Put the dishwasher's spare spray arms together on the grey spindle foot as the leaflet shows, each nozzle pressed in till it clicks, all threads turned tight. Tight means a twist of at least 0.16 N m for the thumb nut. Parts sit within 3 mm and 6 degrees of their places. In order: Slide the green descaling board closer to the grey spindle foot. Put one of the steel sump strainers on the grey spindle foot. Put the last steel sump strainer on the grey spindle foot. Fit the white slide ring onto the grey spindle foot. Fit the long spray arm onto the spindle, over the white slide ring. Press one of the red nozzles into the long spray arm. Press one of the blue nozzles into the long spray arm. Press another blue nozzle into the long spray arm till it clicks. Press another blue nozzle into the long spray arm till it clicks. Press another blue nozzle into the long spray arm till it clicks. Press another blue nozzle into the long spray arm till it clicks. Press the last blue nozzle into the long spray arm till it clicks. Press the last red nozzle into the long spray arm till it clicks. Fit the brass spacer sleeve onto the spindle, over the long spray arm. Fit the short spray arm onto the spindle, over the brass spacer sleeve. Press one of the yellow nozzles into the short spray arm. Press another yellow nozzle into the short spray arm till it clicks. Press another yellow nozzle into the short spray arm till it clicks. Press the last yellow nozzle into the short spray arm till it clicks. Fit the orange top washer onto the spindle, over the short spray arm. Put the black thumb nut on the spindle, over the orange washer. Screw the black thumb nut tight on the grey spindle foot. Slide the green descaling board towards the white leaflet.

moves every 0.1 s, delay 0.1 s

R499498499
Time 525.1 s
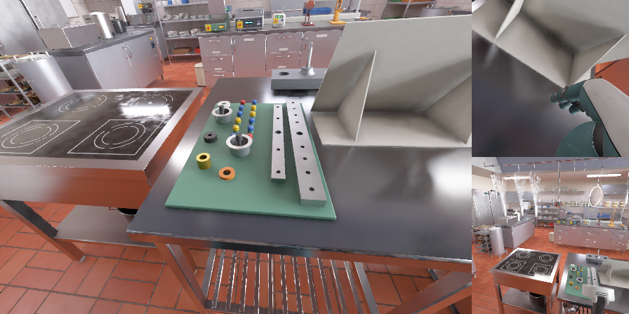C539 R598542291500600500522500598096t515488623i521606624m504606625r487607622l472604602e580485187 E513524

R498496499
R498493499e502496499
R498488498e503491498
R499483497501500500500e504486497
R498476496502500500500e503482495
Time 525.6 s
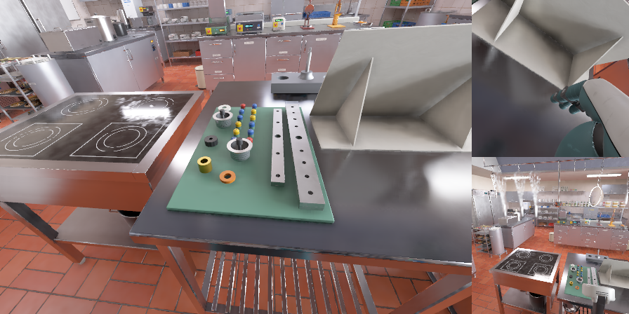C538 R598542292500600500522500598096t515488623i521606624m504606625r487607622l472604602e579486188 E513524

R497466493503500499500e500478489
R496457489504500499500e497475484
R496454487504500499500e495476482
R496456488504500499500e497478483
R496461490503500499500e499478485
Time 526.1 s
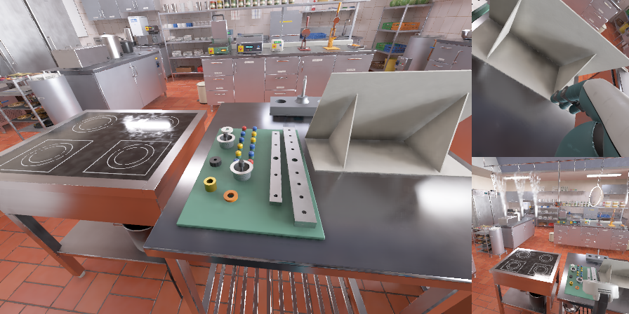C534 R599537295501600507522493597096t515488623i521606624m504606625r487607622l472604602e578488188 E513524

R496462490503500499500e500478484
R496463490503500499500e501478485
R496463490503500499500e501479485
R496464490503500499500e501480486
R497466491e501480487
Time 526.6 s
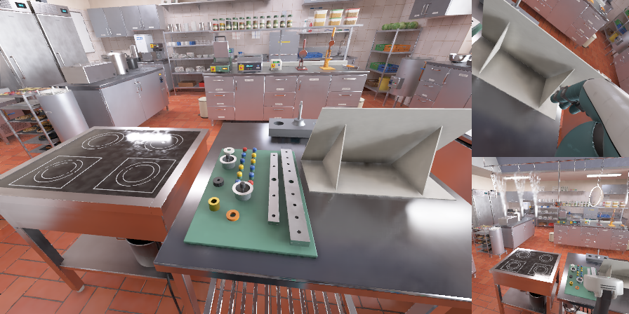C531 R600534297502599512522488597096t515488623i521606624m504606625r487607622l472604602e578491189 E513524

R497466492502500499500e501480488
R496465492503500499500e501479488
R496464492e501480487
R496465492502500500500e501480488
R497465493502500500500e502479489
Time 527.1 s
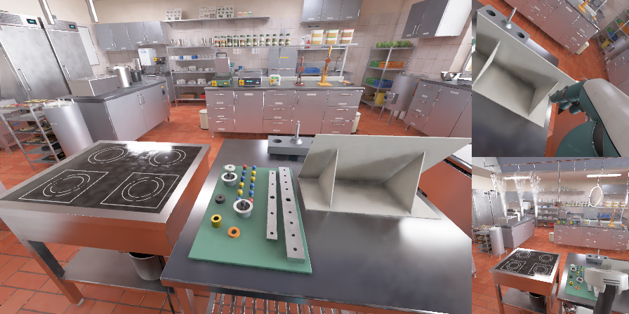C528 R600530298503599517522483596096t515488623i521606624m504606625r487607622l472604602e578493189 E513524

R497466493502500499500e502480489
R497467494502500499500e502480490
R497469495e502480491
R497470495501500500500e503479492
R497469496501500499500e503480492
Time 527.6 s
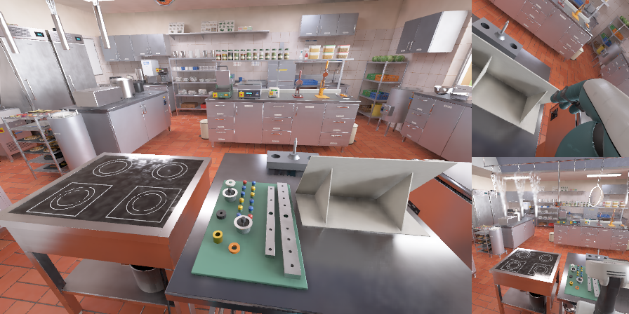C526 R600528300504598520522479595096t515488623i521606624m504606625r487607622l472604602e577494188 E513524

R497468496501500499500e502480492
R497469496501500500500e503479493
R497470497501500500500e503479494
R497471498e503479494
R498471499e503479495
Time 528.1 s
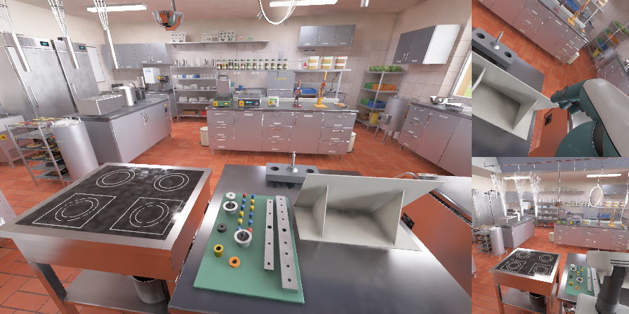C525 R601526301505597523522477595096t515488623i521606624m504606625r487607622l472604602e577496189 E513524

R498473499500500500500e504479496
R498477500e507482496
R498483500e509487496
R498488501500500500500e508493497
R499493501
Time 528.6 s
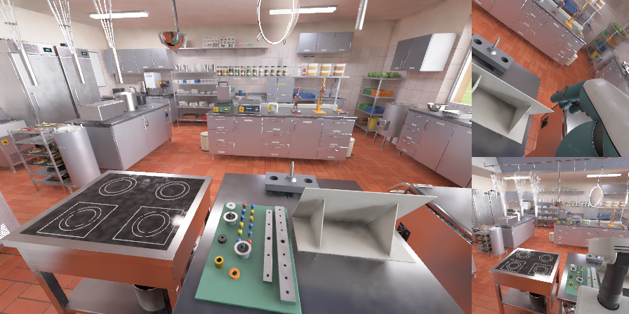C524 R601527301505597523522476595096t515488623i521606624m504606625r487607622l472604602e579496188 E513524

hold
hold
hold
hold
hold
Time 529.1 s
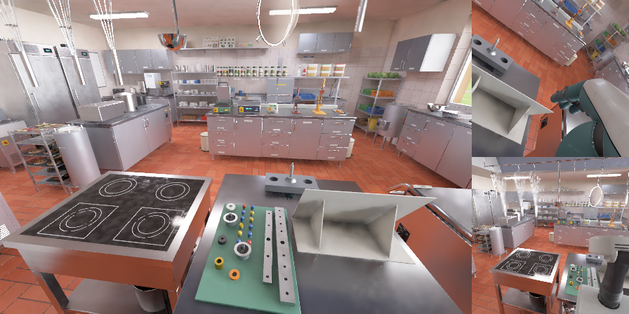C524 R601527301505597523522476595096t515488623i521606624m504606625r487607622l472604602e579496189 E513524

B500503505
B500507515
B500512526
R495497503500500499500 B501517536
B501522545
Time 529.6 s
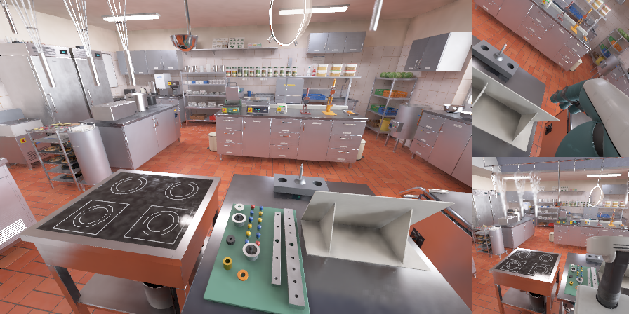C524 R600527301505597523522476595096t515488623i521606624m504606625r487607622l472604602e577495188 E513524

B500526554
R498498503 B500530562
B500533569
B500535574
B499537579
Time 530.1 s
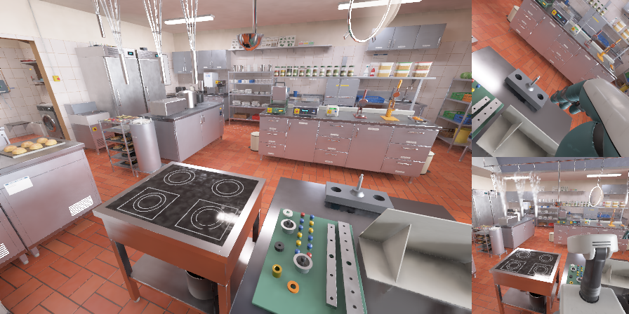C524 R600527301505597523522476595096t515488623i521606624m504606625r487607622l472604602e578495188 E513524

B499539581
B499539581
B499539582
B499538580
B500537577
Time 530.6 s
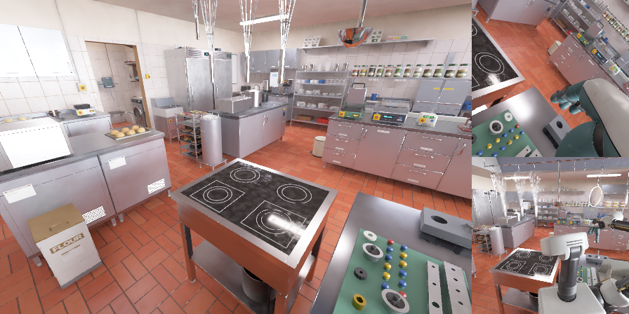C524 R601527301505597523522476595096t515488623i521606624m504606625r487607622l472604602e579495185 E513524

B500534571
B500531565
B500528558
B500524551
B500519541
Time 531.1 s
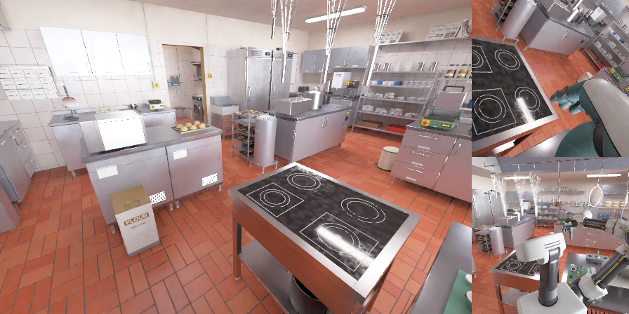C524 R601527301505597523522476595096t515488623i521606624m504606625r487607622l472604602e580496188 E513524

B500515531
B501510520
B500504510
hold
hold
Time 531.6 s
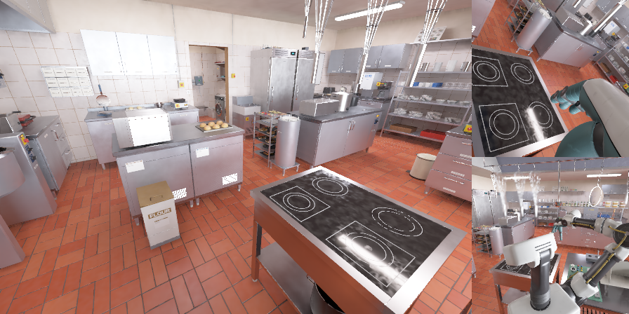C524 R601527301505597523522476595096t515488623i521606624m504606625r487607622l472604602e580496188 E513524

hold
hold
hold
hold
hold
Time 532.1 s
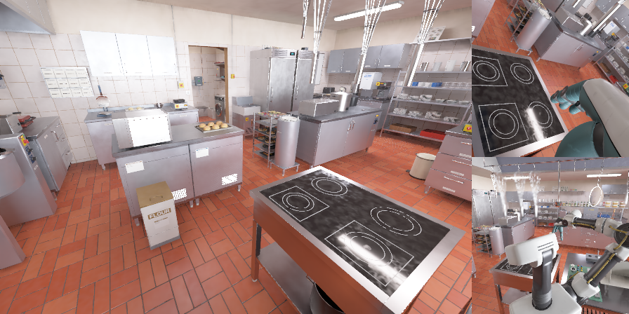C524 R601527301505597523522476595096t515488623i521606624m504606625r487607622l472604602e578495188 E513524

hold
hold
B501501500
B503502500
B506503501
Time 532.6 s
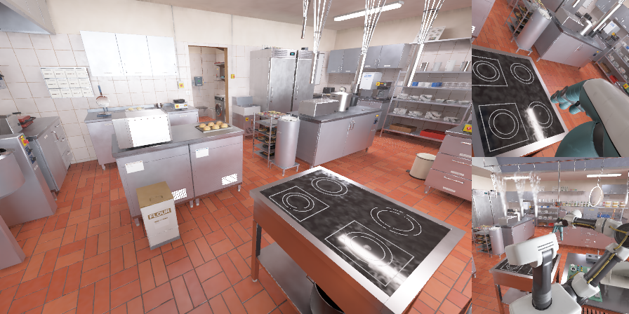C524 R601527301505597524522476594096t515488623i521606624m504606625r487607622l472604602e578496189 E513524

B510505501
B513507501
B516508501
B518509501
B521511502
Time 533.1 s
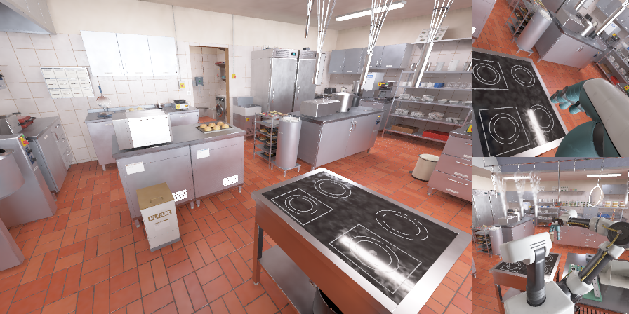C524 R601527302505597523522476595096t515488623i521606624m504606625r487607622l472604602e578495188 E513524

B523513502
B526514502
B529515502
B532517503
B534518503
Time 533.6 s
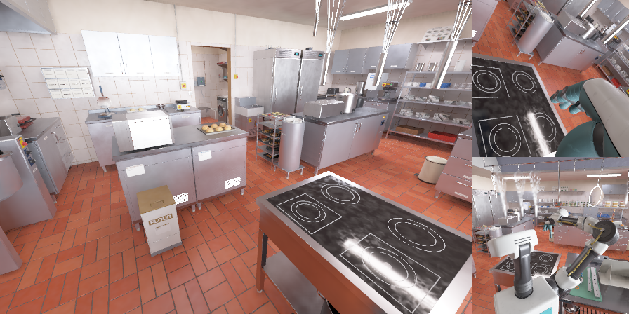C524 R601527301505597524522476595096t515488623i521606624m504606625r487607622l472604602e579495187 E513524

B537519503
B539520503
B541522503
B542523503
B544524503
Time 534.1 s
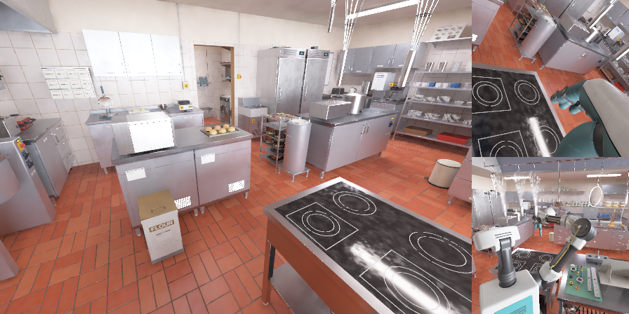C524 R601527301505597523522476595096t515488623i521606624m504606625r487607622l472604602e578495189 E513524

B547524504
B549525504
B550527504
B552528504
B553528504
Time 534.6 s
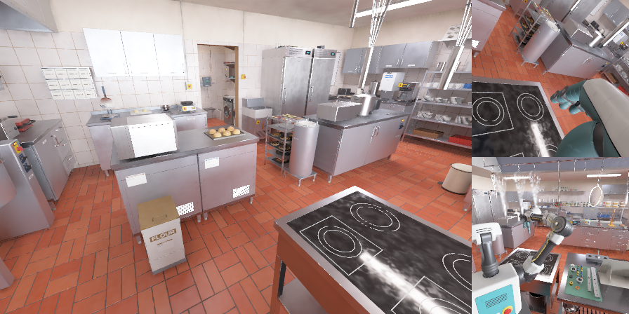C524 R601527301505597524522476595096t515488623i521606624m504606625r487607622l472604602e579496186 E513524

B553528504
B554529505
B556530505
B557530504
B557530504
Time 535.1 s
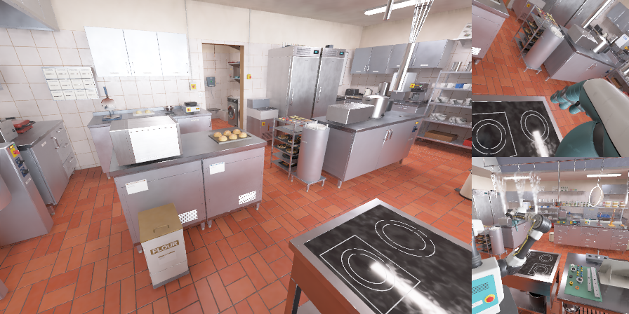C524 R601527301505597524522476595096t515488623i521606624m504606625r487607622l472604602e579496185 E513524

B558531505
B558531505
B557530504
B557530504
B558531505
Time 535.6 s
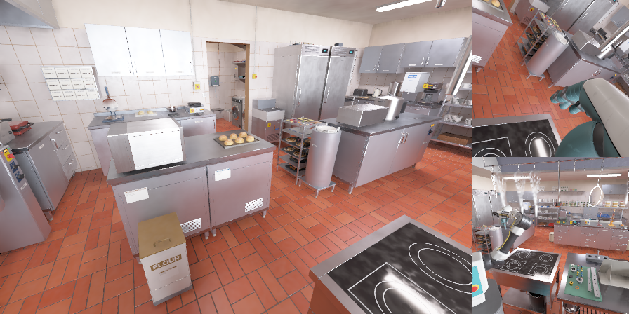C524 R601527301505597523522476595096t515488623i521606624m504606625r487607622l472604602e579496185 E513524

B557530505
B557530505
B556530504
B555529504
B555529504
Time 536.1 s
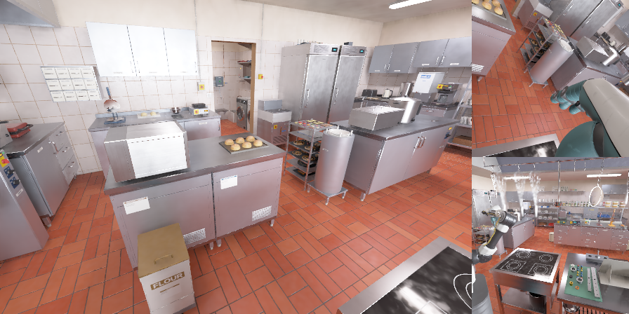C524 R601527301505597523522476595096t515488623i521606624m504606625r487607622l472604602e578496188 E513524

B553528504
B552528504
B551527504
B549526504
B547525504
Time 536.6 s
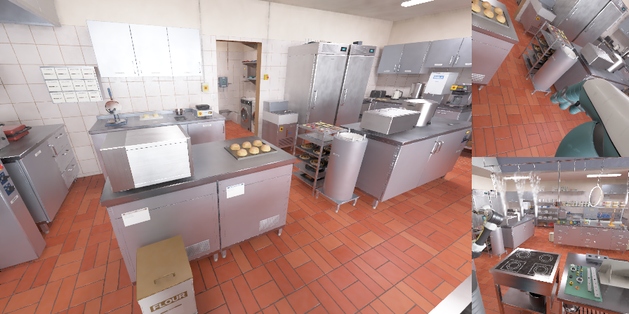C524 R601527301505597523522476595096t515488623i521606624m504606625r487607622l472604602e579496188 E513524

B546525504
B544523504
B543522503
B540521503
B537520503
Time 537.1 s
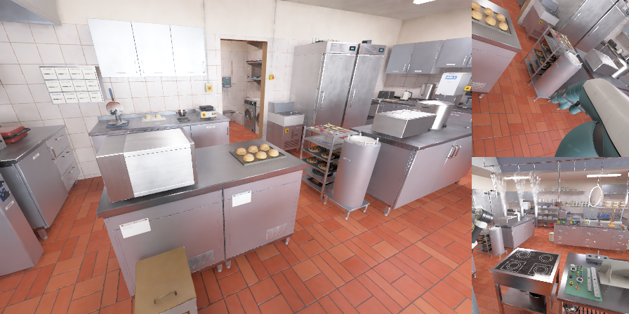C524 R601527301505597523522476595096t515488623i521606624m504606625r487607622l472604602e579496188 E513524

B536519503
B533518503
B530516502
B528515502
B526513502
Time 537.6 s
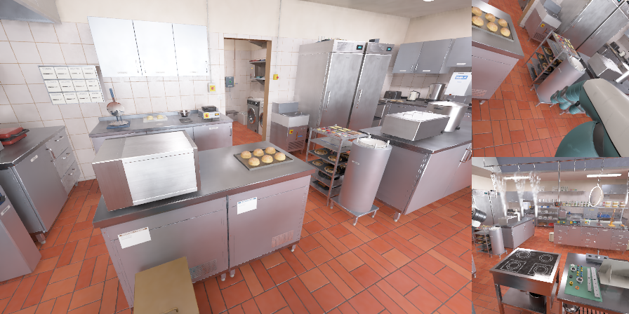C524 R601527301505597523522476595096t515488623i521606624m504606625r487607622l472604602e579496186 E513524

B523512502
B519510501
B517509501
B514507501
B511506501
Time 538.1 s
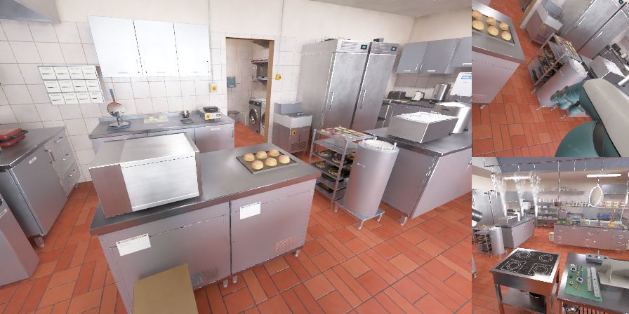C524 R601527301505597523522476595096t515488623i521606624m504606625r487607622l472604602e579496187 E513524

B508505501
B505503501
hold
B501500499
B503499498
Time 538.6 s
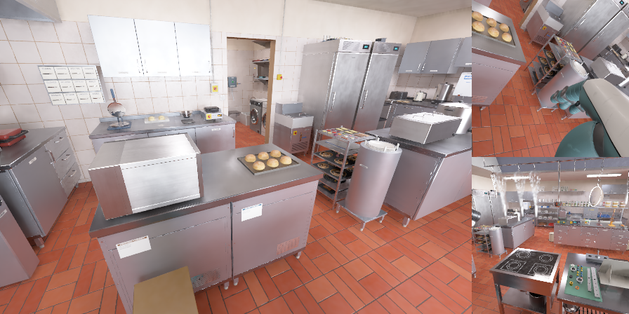C524 R601527301505597523522476595096t515488623i521606624m504606625r487607622l472604602e579496188 E513524

B505499497
B508499496
B510499495
B512499494
B514498493
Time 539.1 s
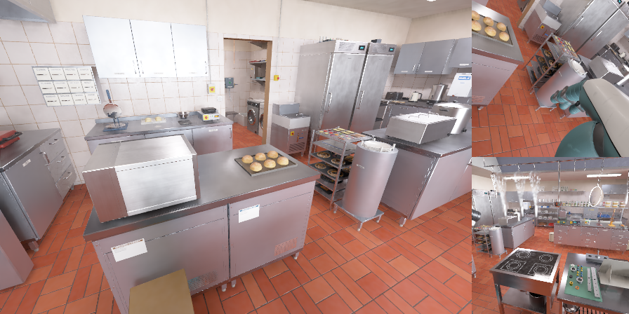C524 R601527301505597523522476595096t515488623i521606624m504606625r487607622l472604602e578495189 E513524

B517498492
B519498491
B521498490
B523497488
B526496487
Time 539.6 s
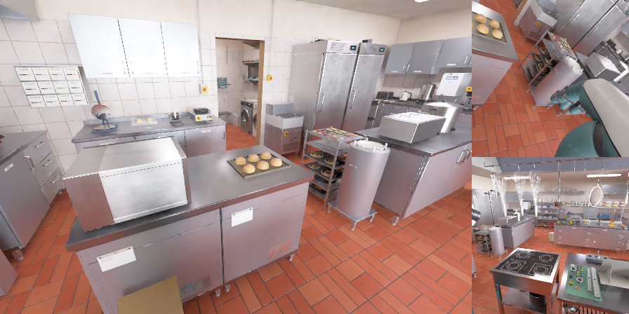C524 R601527301505597524522476595096t515488623i521606624m504606625r487607622l472604602e579496189 E513524

B528496486
B529496486
B531496484
B533496483
B536496482
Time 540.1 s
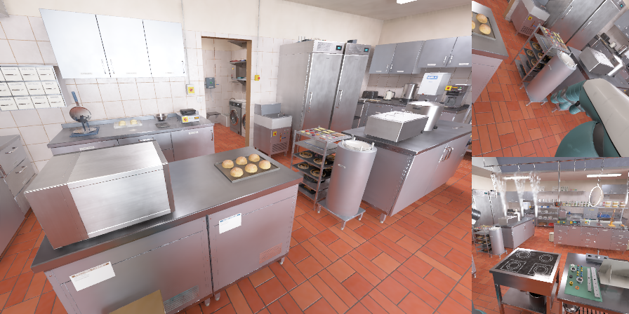C524 R601527301505597524522476595096t515488623i521606624m504606625r487607622l472604602e578496188 E513524

B537495482
B538495481
B541495480
B542495479
B544494478
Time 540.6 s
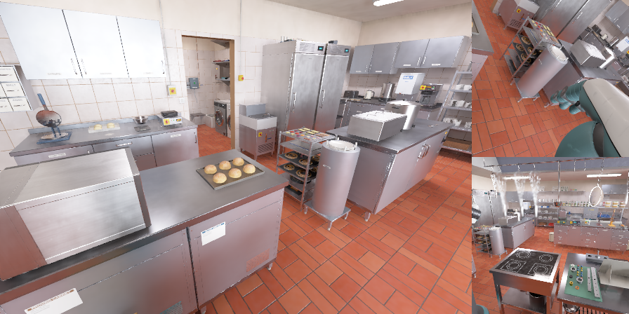C524 R601527301505597524522476595096t515488623i521606624m504606625r487607622l472604602e578496187 E513524

B546493477
B547493476
B548494476
B549494475
B551493475
